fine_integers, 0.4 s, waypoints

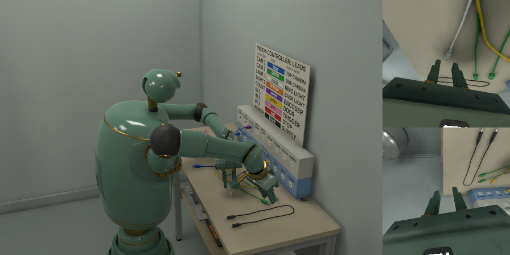R 409 -429 1017, 41 10 -91, -24 97 0, 31. L 412 -75 850, -8 -42 -90, 99 -14 -1, 29. Base. Camera -136 -1414 1766, 25 88 -40, 96 -28 -3
40888,-42917,101665,-3311,26850,733,3060,41184,-7450,85037,21287,18484,-4965,2856,0,0,0

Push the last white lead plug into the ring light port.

40873,-42859,101701,-3314,26842,739,3060,41048,-7594,83990,21392,18374,-4974,2856,23,-1,-3
